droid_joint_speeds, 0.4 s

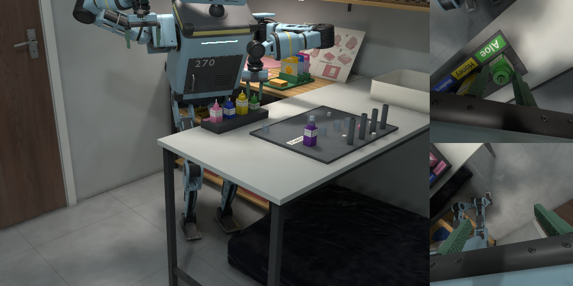R joints 52 113 18 131 134 -103 45, 268 -360 338, 0 0 -100, 0 -100 0, 110. L joints 126 32 -99 133 -90 82 -106, 345 101 93, 0 0 -100, 44 90 0, 41. Torso joints 366. Base. Camera 2190 -705 736, -87 29 -40, 32 95 0

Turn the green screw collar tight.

[-0.01, -0.01, -0.01, 0.01, -0.01, 0.01, 0.00, 0.00, -0.02, -0.01, -0.01, 0.00, -0.02, 0.00, 2.22, 0.63, 0.006, 0.000, 0.000, 0.000]
